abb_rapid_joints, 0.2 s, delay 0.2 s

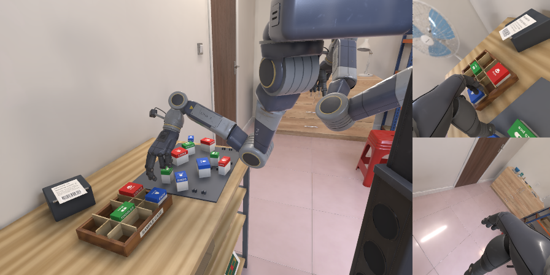R joints -54 64 46 97 -49 -97 -15, 533 -64 1058, 0 0 -100, 100 0 0, 96, tips 15 -12 123, 21 106 124, 4 106 125, -13 107 122, -28 104 102. L joints 19 33 43 92 -63 -106 70, 228 564 877, 0 1 -100, 88 -47 -1, 73, tips 15 -3 124, 24 -91 126, 6 -90 126, -10 -41 62, -22 -40 56. Torso joints 581. Base. Camera -450 377 1259, 93 4 -37, 2 -100 -5
T_ROB_R: MoveAbsJ [-54.4,64.2,46.2,97.1,-48.9,-96.9,-15.5], vmax, fine, tool0;
T_ROB_R: g_MoveTo 96.0;
T_ROB_R: Set_thumb [14.9,-12.0,123.1];
T_ROB_R: Set_index [21.1,105.6,124.2];
T_ROB_R: Set_middle [3.9,106.3,125.3];
T_ROB_R: Set_ring [-12.6,106.7,121.6];
T_ROB_R: Set_little [-28.2,104.4,102.2];
T_ROB_L: MoveAbsJ [18.7,32.8,43.3,91.9,-62.9,-105.6,70.3], vmax, fine, tool0;
T_ROB_L: g_MoveTo 72.9;
T_ROB_L: Set_thumb [14.7,-2.7,124.3];
T_ROB_L: Set_index [23.5,-90.8,125.7];
T_ROB_L: Set_middle [6.3,-90.4,125.6];
T_ROB_L: Set_ring [-9.9,-40.8,61.7];
T_ROB_L: Set_little [-22.0,-39.8,55.7];
Set_torso [580.5];
Set_base [0.0,0.0,0.0];

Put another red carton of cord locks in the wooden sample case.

T_ROB_R: MoveAbsJ [-54.5,64.1,46.2,97.2,-48.9,-96.9,-15.5], vmax, fine, tool0;
T_ROB_L: MoveAbsJ [14.2,41.1,37.9,77.5,-64.4,-105.3,77.4], vmax, fine, tool0;
T_ROB_L: g_MoveTo 73.3;
T_ROB_L: Set_thumb [14.8,-2.5,124.3];
T_ROB_L: Set_index [23.5,-91.1,125.6];
T_ROB_L: Set_middle [6.2,-90.7,125.6];
T_ROB_L: Set_ring [-9.9,-40.8,64.7];
T_ROB_L: Set_little [-20.9,-39.7,58.0];
Set_base [0.0,-0.2,0.0];
